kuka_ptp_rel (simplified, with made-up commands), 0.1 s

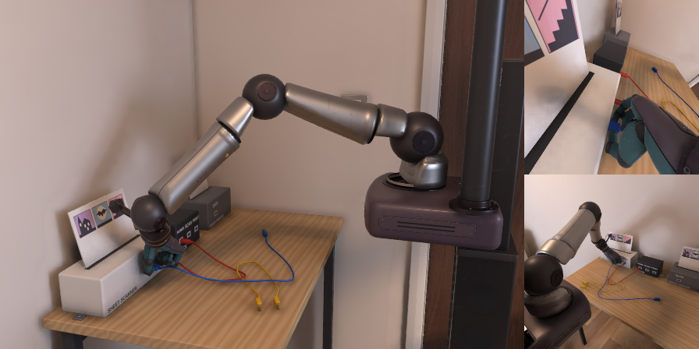R joints -20 74 21 60 115 -72 -17, 644 187 28, 33 0 -95, -6 -100 -2, 3, tips 13 35 105, 18 61 107, 7 45 63, -10 43 55, -22 42 51. Torso joints 719. Base. Camera 8 1177 551, 33 -91 -24, -94 -33 -1

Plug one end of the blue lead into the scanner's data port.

PTP_REL {A1 0.19, A2 -0.51, A3 -0.03, A4 1.19, A5 -0.51, A6 0.76, A7 0.07}
GRIP(0.0)
